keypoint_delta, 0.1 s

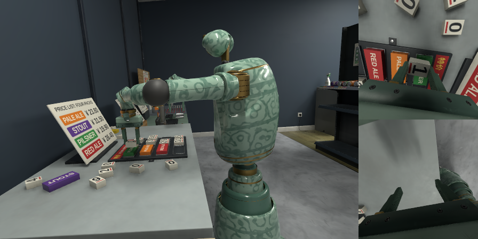R -31 189 1442, 0 100 0, 100 0 -1, 85. L -239 254 904, 0 100 0, -100 0 10, 49. Base. Camera 1188, -1 18 98, 100 7 0

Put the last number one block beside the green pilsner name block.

R500500500500500500500500500 L492501570511499496485500505 B500500500
